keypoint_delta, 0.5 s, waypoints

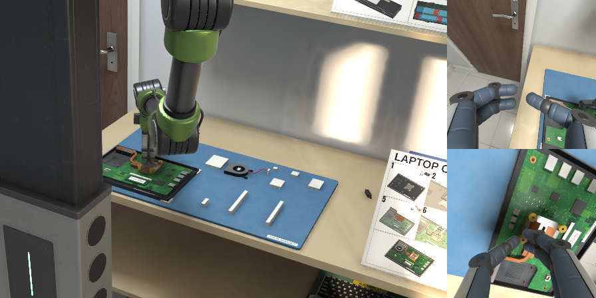R -159 954 1713, 1 100 -5, 4 -5 -100, 4, tips 0 -11 146, 12 10 147, -12 9 147. L -411 736 1785, 16 68 71, 97 2 -24, 12, tips 0 15 129, 12 -14 130, -12 -14 131. Base. Camera 1854, 3 47 88, 100 -7 0

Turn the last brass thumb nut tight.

R508500496505500491471500517t500507497i500495498m500496498 L500500500t500499500i500500500m500501500 B500500500
